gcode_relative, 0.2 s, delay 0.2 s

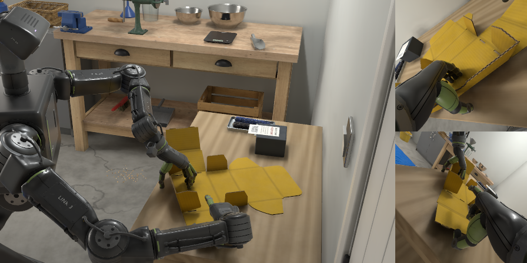R 536 -239 35, 1 36 -93, 1 93 36, 66, tips 16 12 108, 27 143 97, 6 44 74, -10 40 66, -21 39 60. L 457 20 18, -4 -3 -100, -100 3 4, 72, tips 15 -2 124, 20 -89 125, 3 -89 124, -13 -84 122, -26 -83 111. Base. Camera 308 -1211 871, 15 87 -47, 99 -16 3

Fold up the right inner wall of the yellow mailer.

T1 G91 G1 X-1.5 Y17.1 Z9.4 A-0.7 B-0.3 C-0.1 S62.1
T2 G91 G1 X-0.2 Y0.3 Z0.1 A0.0 B0.0 C0.0 S70.4
